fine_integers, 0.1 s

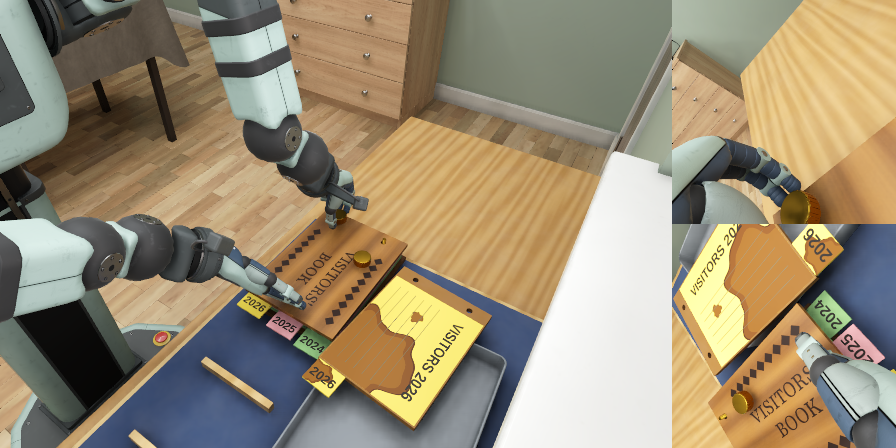R 432 180 146, 21 98 -3, 33 -10 -94, 25, tips 46 87 62, 22 121 81, 4 129 86, -14 119 85. L 400 338 71, 0 0 -100, 19 -98 0, 31, tips 13 -18 104, 20 -62 105, 6 -62 105, -9 -34 51. Base. Camera 717 -154 595, -40 61 -68, 84 55 1
43209,17976,14552,-16138,-1098,-4304,2538,4647,8711,6200,2214,12139,8068,356,12881,8617,-1431,11943,8491,40046,33806,7053,31254,3065,-51,3108,1251,-1819,10407,1978,-6184,10532,561,-6191,10501,-895,-3415,5087,0,0,0

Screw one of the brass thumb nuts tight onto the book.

43143,17890,14113,-16206,-1058,-4226,2757,4656,8706,6202,2217,12247,7986,-49,13474,7760,-1448,12179,8161,40140,33899,7107,29544,10657,-63,3178,1261,-1778,10409,1980,-6167,10534,555,-6131,10490,-795,-3428,5477,0,-5,-3
